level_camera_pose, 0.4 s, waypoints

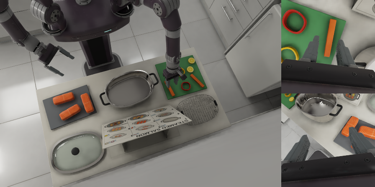R -324 907 446, 74 60 -30, -41 5 -91, 94. L 252 1057 419, 15 94 -32, -91 0 -42, 42. Base. Camera 1128, 6 95 32, 100 -6 0
R419727361574560470459505409094 L563764355515594468409500458042 B500500500

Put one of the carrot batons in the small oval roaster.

L562771352
